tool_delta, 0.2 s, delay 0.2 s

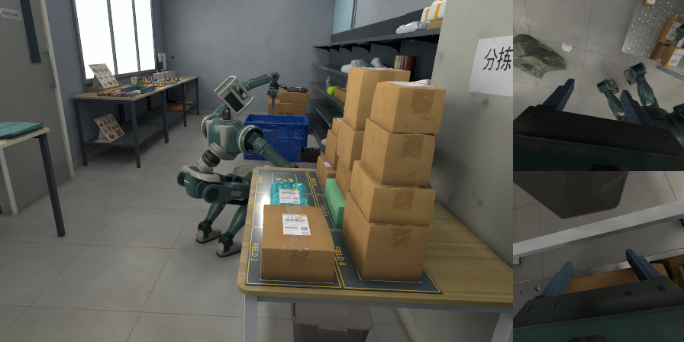R 373 1108 1768, -2 80 -60, -100 0 5, 96. L 128 372 2440, -3 100 0, -5 0 -100, 84. Base. Camera 1307, 1 34 94, 100 -3 0

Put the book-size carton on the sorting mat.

R459501469500500500500 L500500500 B500500500
